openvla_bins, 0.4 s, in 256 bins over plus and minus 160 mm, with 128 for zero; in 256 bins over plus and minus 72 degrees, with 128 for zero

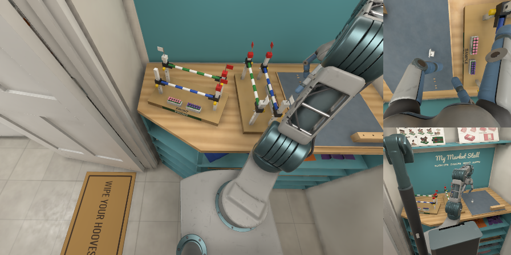R 496 -199 688, 0 50 87, -63 -67 39, 36, tips 0 -26 158, 124 0 138, 0 28 158, -124 0 138. Base. Camera 674, 0 -50 -87

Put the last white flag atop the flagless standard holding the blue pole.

173 160 164 128 103 85 49 128 128 128 128 128 127 128 127 128 127 128 128 128 128 128
